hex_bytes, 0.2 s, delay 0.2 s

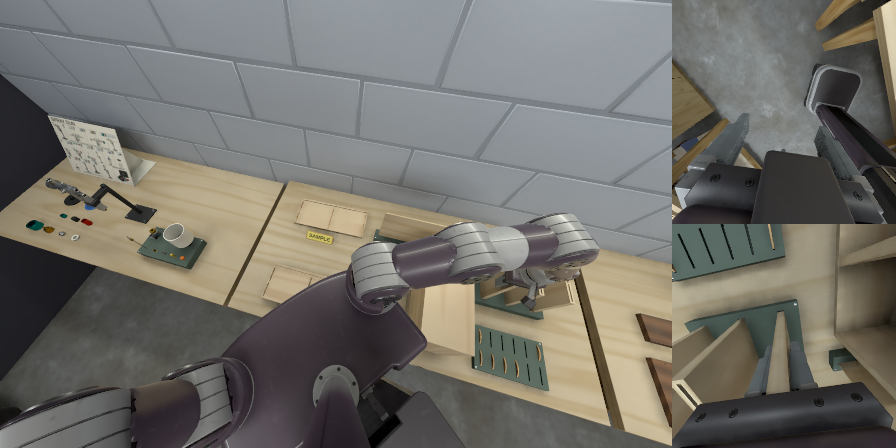R 586 790 210, 2 100 7, -96 0 27, 19. L -475 653 -193, 0 100 0, 82 0 57, 94. Base. Head -34 60. Camera 1734, 0 87 50, 100 0 0

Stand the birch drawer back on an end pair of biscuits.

8038017EB800800800FFF7FD7FA802800800800000800800800800800
